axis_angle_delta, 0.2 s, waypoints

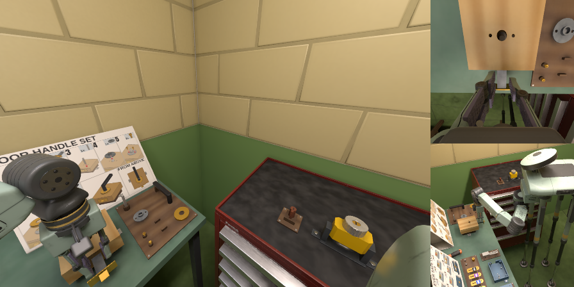R 557 73 78, 0 0 -100, 26 -96 0, 27. Base. Camera 232 -52 475, 75 -51 -42, -57 -82 0

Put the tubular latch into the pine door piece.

position: -2.1 -1.2 0.7; rotation: 0.11 0.99 -0.11 0.1
base: 0.0 0.0 0.0
